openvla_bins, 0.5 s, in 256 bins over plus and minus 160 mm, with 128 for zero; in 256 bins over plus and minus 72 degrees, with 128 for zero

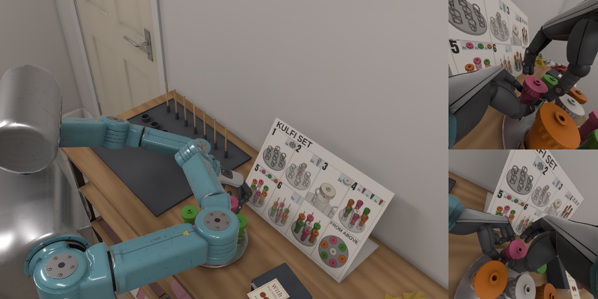R 16 145 1273, 0 75 67, 99 -8 10, 55, tips 15 12 125, 21 82 126, 4 82 126. L 17 184 1312, -3 93 -38, -100 -2 2, 16, tips 15 -26 124, 15 -68 125, 7 -45 63. Base. Camera 1083, 1 -74 -67

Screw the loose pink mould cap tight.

127 129 127 128 56 64 147 128 128 128 128 128 128 128 128 128 128 128 128 128 128 128 2 128 128 128 128 128 128 128 128 128 128 128 128
